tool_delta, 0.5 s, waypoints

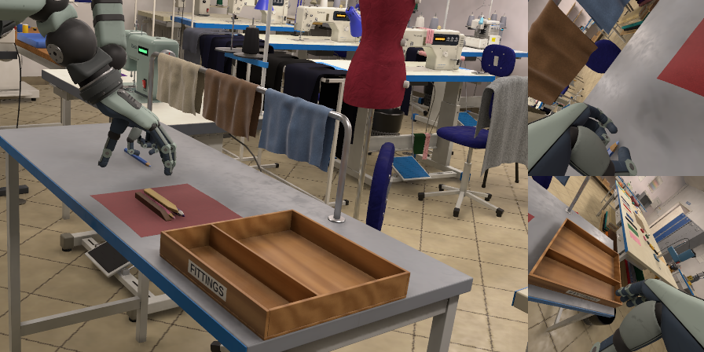R -167 311 1002, 0 100 0, 100 0 5, 81, tips 13 -10 103, 18 89 104, 3 90 105, -11 90 102. L -257 489 1648, -1 100 0, -82 -1 -57, 14, tips 14 -21 91, 14 -58 92, 6 -37 62, -8 -34 56. Base. Camera 1354, 3 30 95, 100 -9 0

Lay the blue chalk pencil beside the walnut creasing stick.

R500500500500500500500 L398471512500500501499t500499500i500500500m500500500r500500500 B500500500
